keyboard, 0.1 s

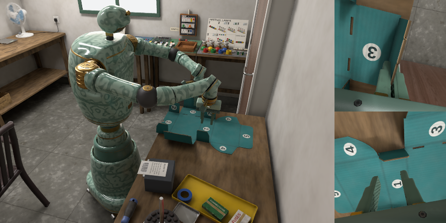R 193 671 974, 1 100 9, -97 -1 25, 36. L 175 753 1289, -3 100 -8, 30 9 95, 2. Base. Camera 794, 0 53 85, 100 0 0

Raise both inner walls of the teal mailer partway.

L> a1 r1 w3 q1 x2
